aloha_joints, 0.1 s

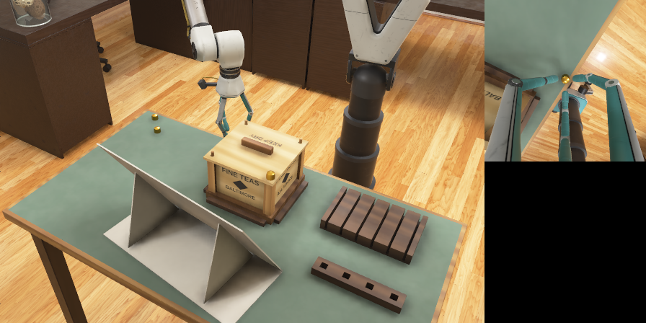R joints 63 99 -103 132 -117 59 48, 194 -372 841, 0 0 -100, -99 12 0, 35, tips 0 -24 199, 21 12 199, -21 12 199. Torso joints 437. Base. Camera 1285 150 1691, -71 -32 -62, -41 91 0
[1.097, 1.724, -1.797, 2.309, -2.039, 1.022, 0.836, 0.20, 0.000, -0.024, 0.199, 0.021, 0.012, 0.199, -0.021, 0.012, 0.199, 0.437, 0.000, 0.000, 0.000]

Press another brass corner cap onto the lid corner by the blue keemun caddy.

[1.097, 1.722, -1.796, 2.308, -2.038, 1.023, 0.837, 0.20, 0.000, -0.024, 0.199, 0.021, 0.013, 0.199, -0.020, 0.012, 0.199, 0.437, 0.000, 0.000, 0.000]
